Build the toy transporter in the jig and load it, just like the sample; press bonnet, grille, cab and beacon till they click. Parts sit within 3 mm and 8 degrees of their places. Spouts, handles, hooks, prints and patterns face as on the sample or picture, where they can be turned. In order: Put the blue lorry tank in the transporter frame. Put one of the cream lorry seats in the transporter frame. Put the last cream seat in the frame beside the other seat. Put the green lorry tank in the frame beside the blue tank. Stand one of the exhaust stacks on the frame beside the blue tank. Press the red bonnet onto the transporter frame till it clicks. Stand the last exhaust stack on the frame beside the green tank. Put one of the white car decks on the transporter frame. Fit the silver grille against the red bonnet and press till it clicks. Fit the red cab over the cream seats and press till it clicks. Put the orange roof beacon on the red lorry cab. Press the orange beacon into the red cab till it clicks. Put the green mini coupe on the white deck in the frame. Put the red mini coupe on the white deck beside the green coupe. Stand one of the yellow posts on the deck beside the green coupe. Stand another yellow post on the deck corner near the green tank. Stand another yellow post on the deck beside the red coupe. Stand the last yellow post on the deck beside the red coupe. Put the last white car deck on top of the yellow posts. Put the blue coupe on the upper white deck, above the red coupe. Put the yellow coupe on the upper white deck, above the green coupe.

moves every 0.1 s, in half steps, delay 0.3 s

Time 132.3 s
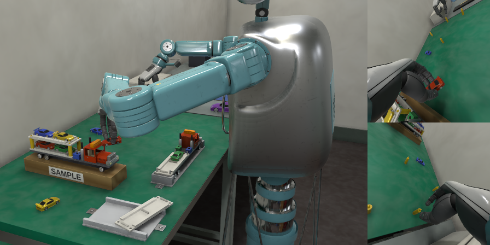C521 R464630672500600500412500452012t515528625i515566626m506543574e553578674 L445624543499600500542500409021t515473624i524437626m507436625e475570452

L551502475499578498500
L551502475499578498500
L553502474499578498500
L553502474499578498500
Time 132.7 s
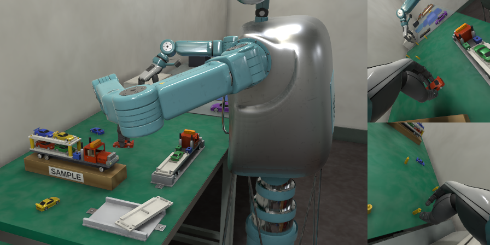C521 R464630672500600500412500452012t515528625i515566626m506543574e553578674 L456624538499600500488500401021t515473624i524437626m507436625e477568448

L553502474499578498500e486500519
L551502475499578498500
L551500475500578500500
L553500474500578500500
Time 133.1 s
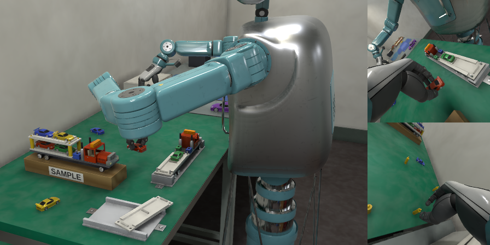C521 R464630672500600500412500452012t515528625i515566626m506543574e553578674 L467624532499600500437500422021t515473624i524437626m507436625e476569450

L553500474497578499500
L551502475497578499500
L549500477500576500500e484502530
L546506479500570500500e485502532
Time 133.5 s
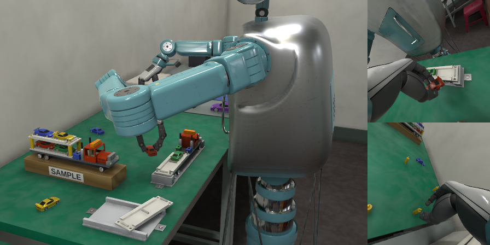C521 R464630672500600500412500452012t515528625i515566626m506543574e553578674 L478624527500600501405500468021t515473624i524437626m507436625e473570454

L537516483497558499500e487508531
L524524489499542498500
L513528494500524500500
L507522496500510500500
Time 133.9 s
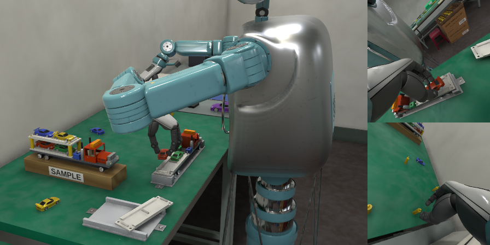C521 R464630672500600500412500452012t515528625i515566626m506543574e553577674 L488625522499600501402499520021t515473624i524437626m507436625e470571461

L503512498
hold
hold
hold
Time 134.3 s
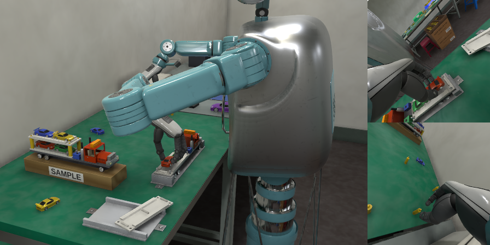C521 R464630672500600500412500452012t515528625i515566626m506543574e553577674 L491630521500600500407500536021t515473624i524437626m507436625e469574464

L498500501
L497504499500502500500
L497506499
L500508500500502500500
L500508500
L500510500
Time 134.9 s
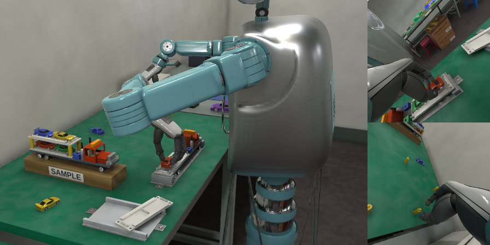C521 R464630672500600500412500452012t515528625i515566626m506543574e553577674 L490630521500600500407500536021t515473624i524437626m507436625e469574464

L500510500
L500510500
L500506500
L500504500
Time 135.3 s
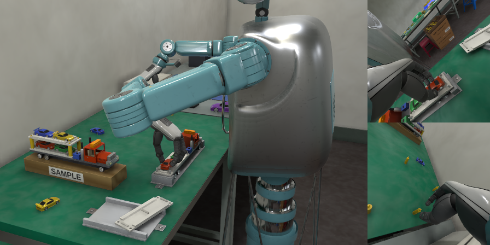C521 R464630672500600500412500452012t515528625i515566626m506543574e553577674 L490632521500600500407500537021t515473624i524437626m507436625e470575464

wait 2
R499508498 L500502500t501493498i500503499m500503498
R501516497 L500500500t499500500i500501500m500501500
R502528496 Lt500501500i500499500m500499500
R502532496 L500498500t500501500i500498500m500498500
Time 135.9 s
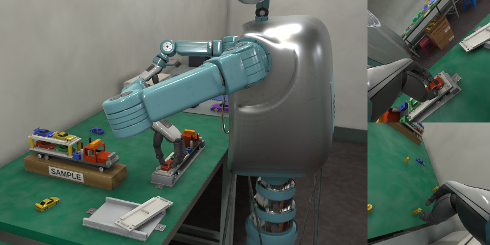C521 R464630672500600500412500452012t515528625i515566626m506543574e553577674 L490633521500600500407500537021t515473624i524436626m507436625e470576464

R502530496 L500498500t500502500i500497500m500498500
R501522497t500504500i500496500 L500496500t500502500i500497500m500497500
R501514497t500506500i501494500 L500486500t500503500i500496500m500496500
R500506500t500506500i501494500 L497470502500496500500t500501500
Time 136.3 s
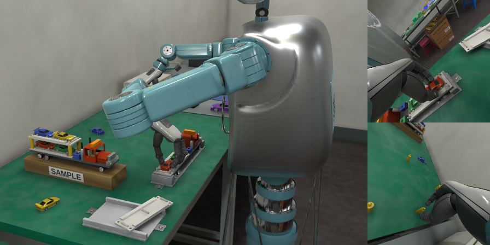C521 R464635671500600500412500452012t515528625i515566626m506543574e553580673 L490633521500600500407500537025t515475625i524435626m507435625e470576464

Rt500505500i501493500 L488444508500486500500
Rt500505500i500494500 L475422517500474500500
Rt500505500i501493500 L458410528500456500500e492454496
Rt501504498i501495498 L444406535500442500500
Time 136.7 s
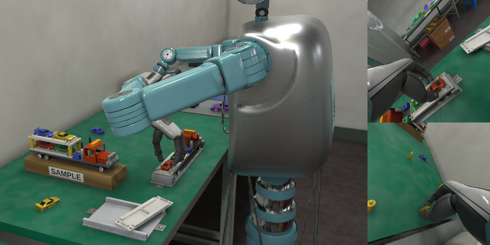C521 R464638671500600500412500452004t515533625i516561626m506543574e553581672 L490630521500600500407500536031t515477624i524431626m507431625e469574464

Rt501508497i502492496m500500497 L439416538500438500500
Rt501512496i501489495 L445434537500442500500
Rt501511496i501490496m500500497 L460460527500458500500
Rt501511496m500500497 L475480517500474500500
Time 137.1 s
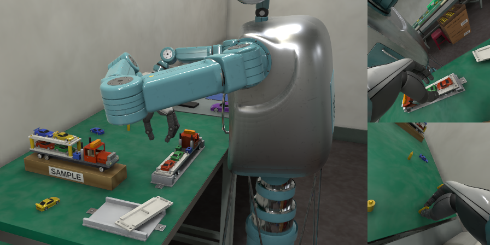C521 R464638671500600500412500452001t515535625i516557627m506543574e553581672 L482612526500600500400500507032t515477624i524430626m507430625e468566463

Rm500500497 L488494508500488500500
Rm500500497
hold
Ri502489496m500500497 L500502500500500500500
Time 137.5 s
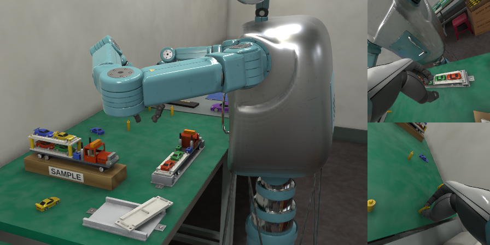C521 R464638671500600500412500452000t515535624i516556625m506544570e553581672 L473602532500600500403500476032t515477624i524430626m507430625e468562463

hold
Li499498500m500501499
Rm500500497 Lt500508502i498489502m499509494
Lt500521502i497478502m498522478
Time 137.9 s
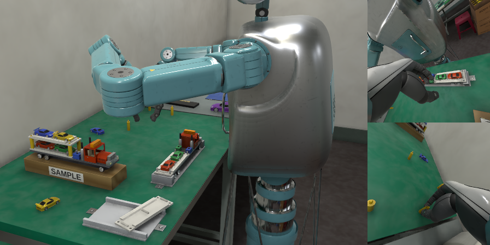C521 R464638671500600500412500452000t515535624i516556625m507544567e553581672 L473602532500600500403500474032t515477624i524430626m507430625e468562463

Lt500527500i494471499m499522464
Rm500501499 Lt500526497i493477496m502514460
Lm501505476
Lm500502490
